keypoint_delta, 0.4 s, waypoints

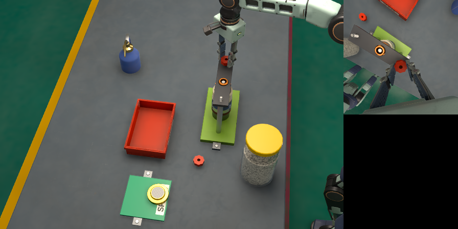R 150 1172 1109, 0 100 -1, -63 0 78, 34. Camera 1416, -3 80 59, 100 4 0

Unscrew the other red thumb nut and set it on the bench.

R500498500487500543515500458
